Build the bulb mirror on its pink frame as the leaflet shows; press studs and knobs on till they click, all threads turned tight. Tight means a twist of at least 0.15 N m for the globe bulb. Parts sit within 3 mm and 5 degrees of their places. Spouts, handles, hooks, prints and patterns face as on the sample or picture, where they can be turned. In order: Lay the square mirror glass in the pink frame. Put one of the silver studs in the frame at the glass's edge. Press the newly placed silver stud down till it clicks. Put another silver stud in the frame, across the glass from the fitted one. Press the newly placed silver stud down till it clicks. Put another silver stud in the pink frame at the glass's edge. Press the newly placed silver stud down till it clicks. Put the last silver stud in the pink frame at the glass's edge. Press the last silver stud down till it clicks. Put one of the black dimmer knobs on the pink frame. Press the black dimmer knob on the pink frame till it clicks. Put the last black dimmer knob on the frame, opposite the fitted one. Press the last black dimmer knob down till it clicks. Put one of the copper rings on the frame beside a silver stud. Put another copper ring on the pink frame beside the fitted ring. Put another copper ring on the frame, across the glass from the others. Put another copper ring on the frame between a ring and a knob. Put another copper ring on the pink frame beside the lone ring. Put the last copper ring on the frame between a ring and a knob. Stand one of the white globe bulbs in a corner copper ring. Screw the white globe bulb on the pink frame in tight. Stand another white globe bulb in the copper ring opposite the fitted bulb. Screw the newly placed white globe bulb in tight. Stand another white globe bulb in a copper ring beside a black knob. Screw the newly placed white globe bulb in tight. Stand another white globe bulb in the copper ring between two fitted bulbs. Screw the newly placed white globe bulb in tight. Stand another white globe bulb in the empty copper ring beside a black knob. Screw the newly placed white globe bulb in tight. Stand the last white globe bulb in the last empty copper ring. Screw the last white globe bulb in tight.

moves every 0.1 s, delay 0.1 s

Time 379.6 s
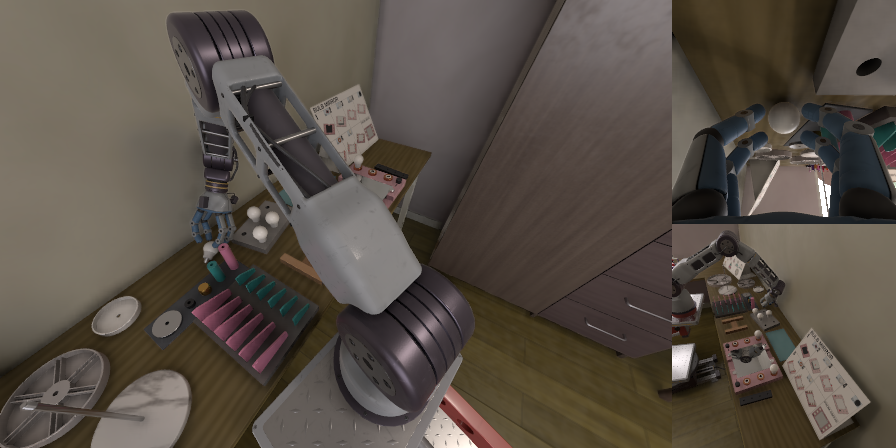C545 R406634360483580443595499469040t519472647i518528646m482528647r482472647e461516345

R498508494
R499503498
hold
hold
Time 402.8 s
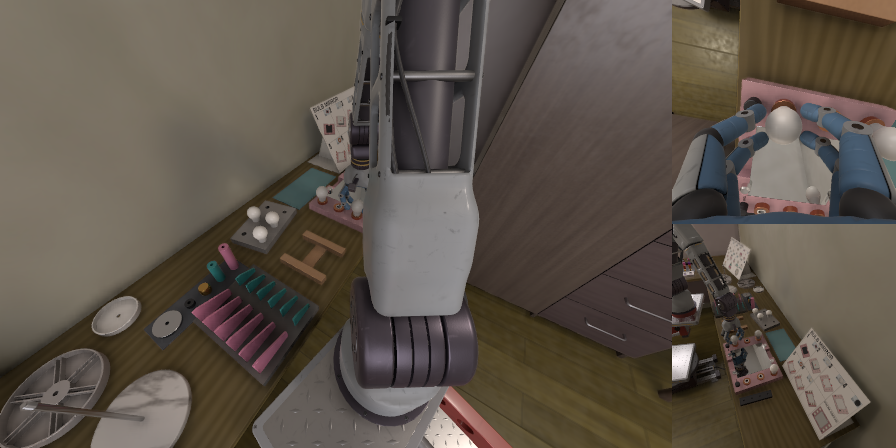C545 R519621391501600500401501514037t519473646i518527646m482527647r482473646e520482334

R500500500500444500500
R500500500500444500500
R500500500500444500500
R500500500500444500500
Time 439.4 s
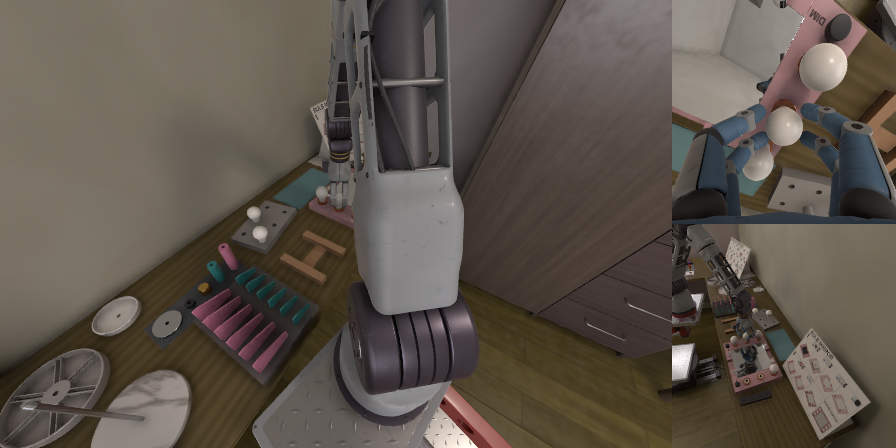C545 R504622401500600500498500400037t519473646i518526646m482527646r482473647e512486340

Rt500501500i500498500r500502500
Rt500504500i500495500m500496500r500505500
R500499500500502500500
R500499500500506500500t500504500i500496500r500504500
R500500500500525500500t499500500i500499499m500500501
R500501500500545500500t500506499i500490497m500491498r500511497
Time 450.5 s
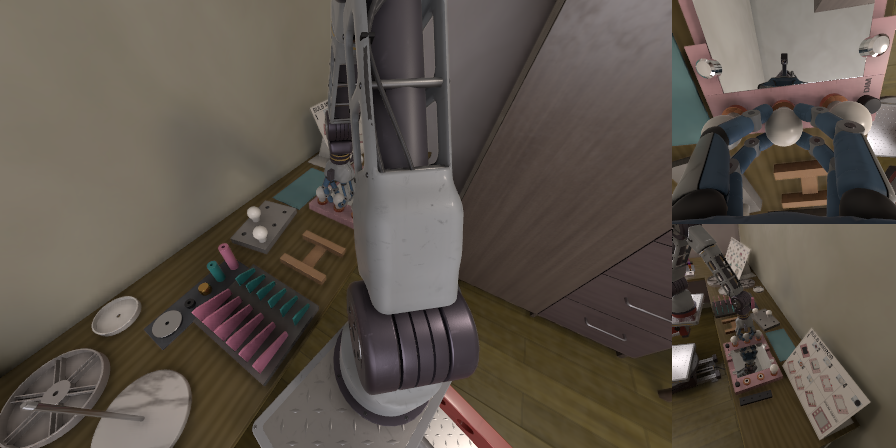C545 R504623401500600500574500433022t519481646i518518646m482519646r482481645e512487341

R500499500500513500500i500485494m500484494r500516494
R500498500500509500500r500515494
R500498500500507500500
R500499500500507500500
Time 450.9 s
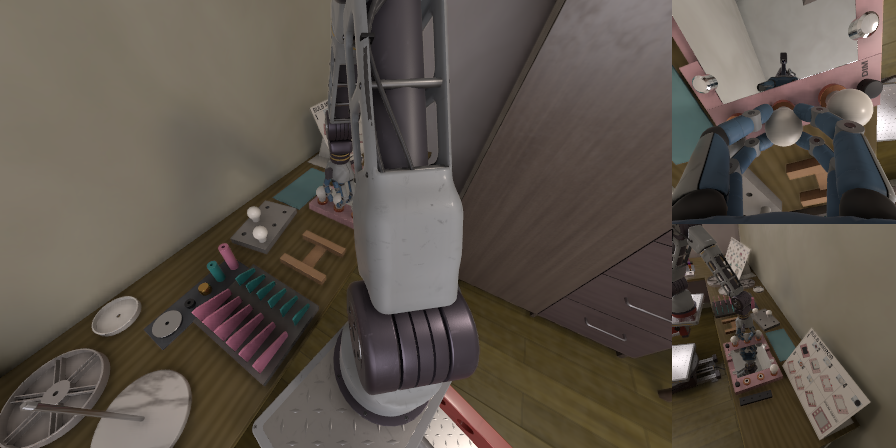C545 R504623401500600500564500423021t519481645i518518646m482519646r482481645e512487341

R500499500500507500500
R500500500500498500500
hold
hold
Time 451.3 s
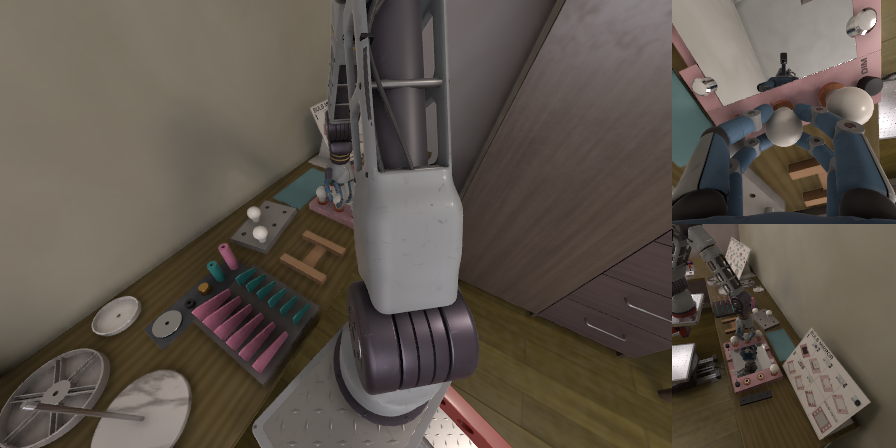C545 R504623401500600500564500423021t519481645i518518646m482519646r482481645e512487341

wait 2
Rt500505499i500492498m500492498r500507498
Rt500501500i500499500m500499500r500501500
Rt500499500i500501500m500501500r500499500
hold
Rt500499500i500501500m500501500r500499500
Ri500501500r500499500
Rt500495500i500506500m500505500r500495500
Rt499493500i500508500m500507500r500493500
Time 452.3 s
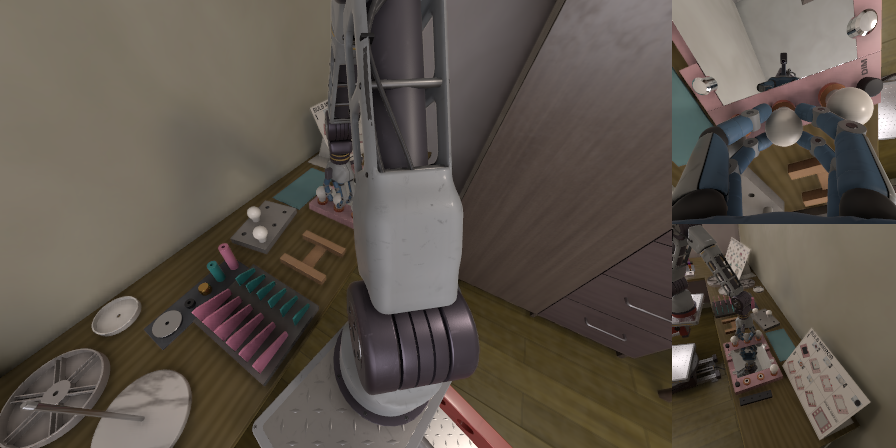C545 R504623401500600500564500423026t519479646i518521646m482521646r482479646e512487341

Rt499493500i500509500m500507500r500492500
Rt499497501i500504501m500504501r500496501
hold
Rr500500501
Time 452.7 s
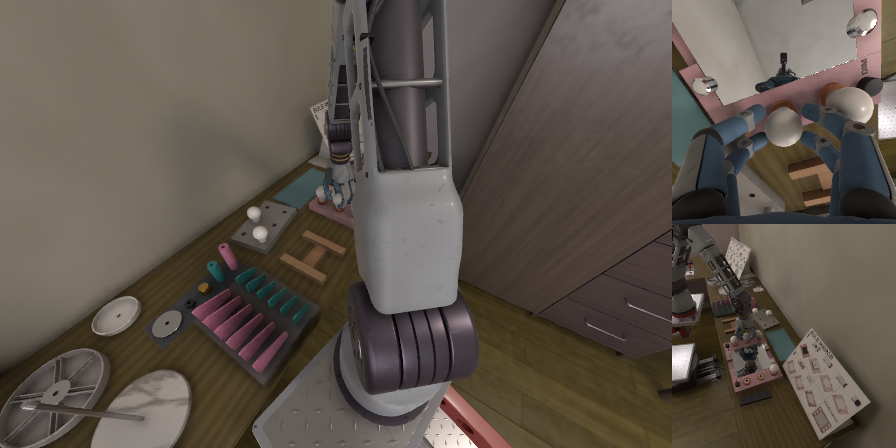C545 R504623401500600500563500423039t518472647i518528647m482528647r482472647e512487341

Rm500499500
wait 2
R500486500
R497472499500497500500
R481473497500484500500
R463483494500470500500
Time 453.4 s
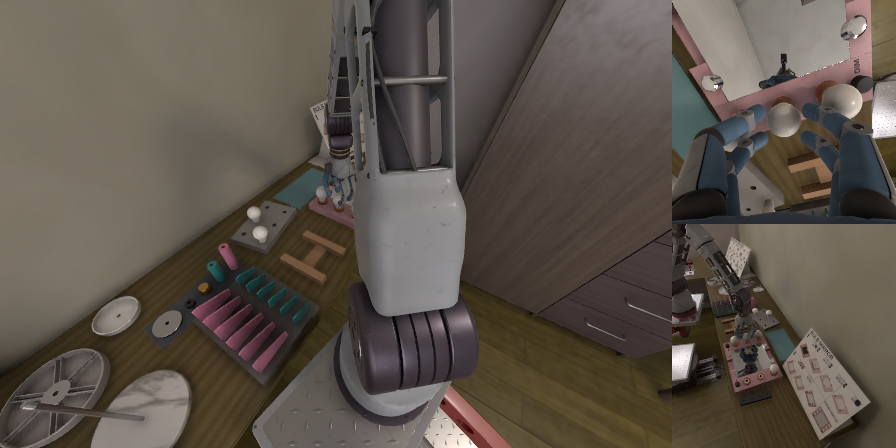C545 R502615401500600500567500426040t518472647i518528647m482528647r482472647e511483335

R454490492500463500500
R453495492500461500500
R452499492500461501500
R452500492500461501500
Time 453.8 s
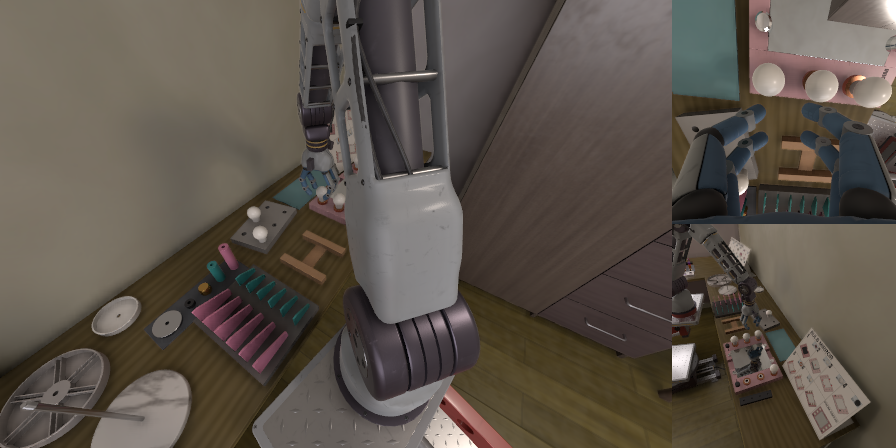C545 R482612398501600500596499472040t518472647i518528647m482528647r482472647e502483332

R452500492500461500500
R453500492500461500500
R453500492500460501500
R452501492500460501500
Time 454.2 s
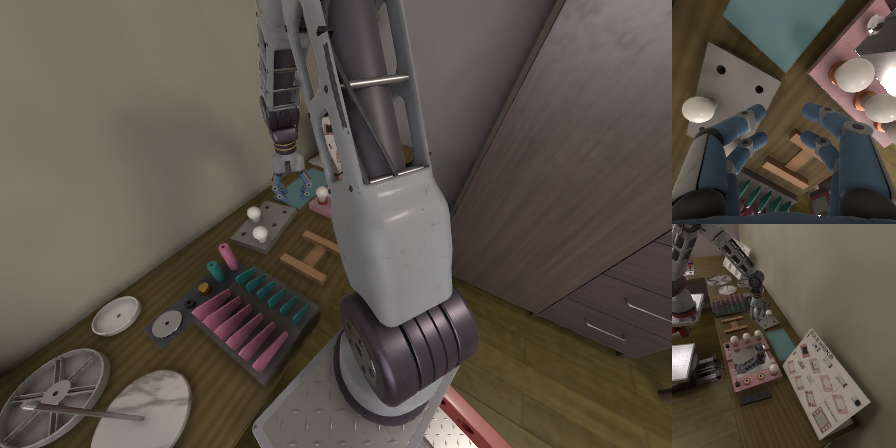C545 R462611394501600500595499531040t518472647i518528647m482528647r482472647e492485331

R452503492500461500500
R454505492499462500500
R457509492499464501500
R462511493500468501500
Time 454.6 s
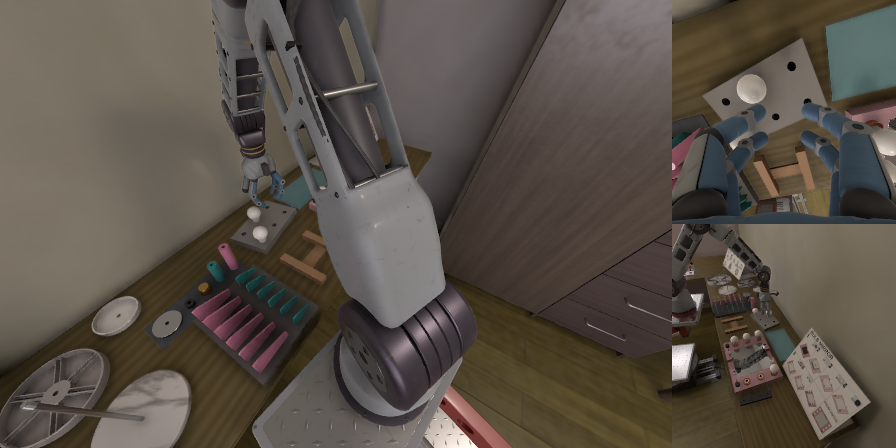C545 R441613391501600500562499579040t518472647i518528647m482528647r482472647e481490331

R475514496500479501500
R489516498500491500500
R497511500
R499504500500499501500
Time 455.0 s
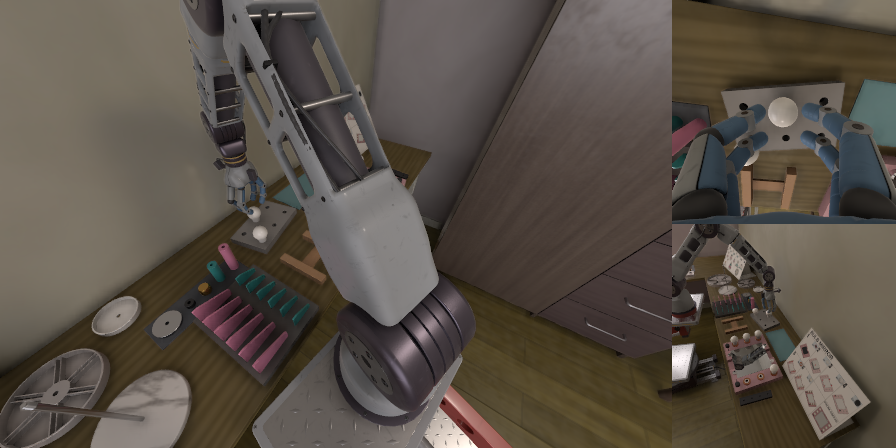C545 R432620389501600500539499592040t518472647i518528647m482528647r482472647e476494333

hold
hold
hold
R500506500
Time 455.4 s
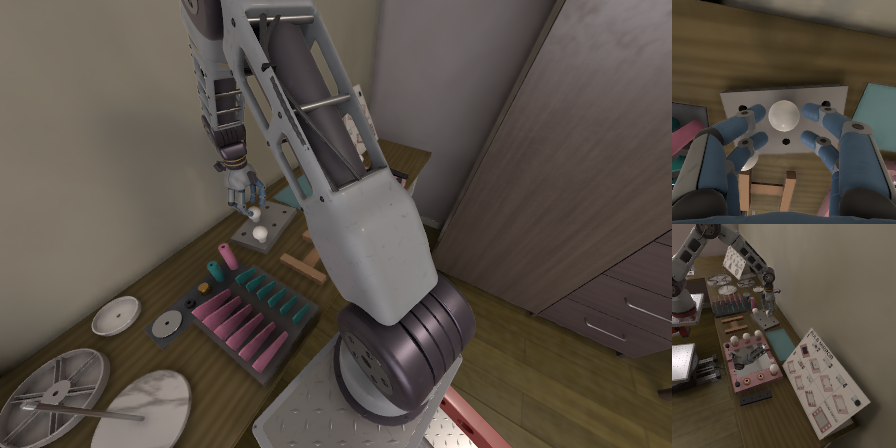C545 R432620389500600500538500592040t518472647i518528647m482528647r482472647e476494333

R500513500
R500517500
R500515500
R500510500
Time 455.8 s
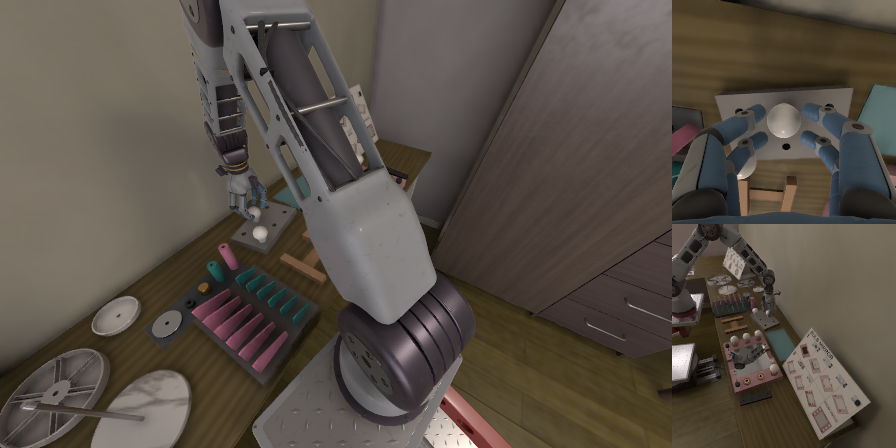C545 R432626389500600500538500592040t518472647i518528647m482528647r482472647e474497336

hold
hold
hold
R500500500500501499500t500504500i500496500m500496500r500504500
Rt500506500i500494500m500494500r500505500
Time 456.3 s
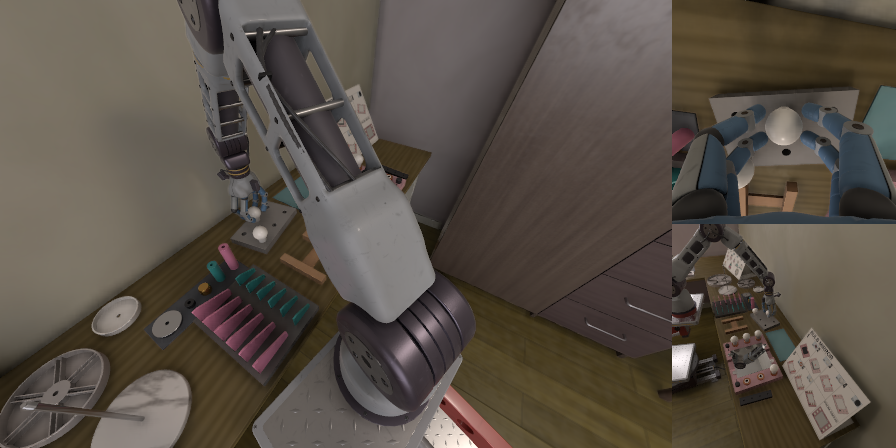C545 R432627389500600500539500592039t518472647i518528647m482528647r482472647e474497336

R500500500501500500500r500505500
Rt500502499i500498499m500498499r500502499
Rt500507498i500490497m500490497r500510497
Rt500511496i500484495m500484495r500516495
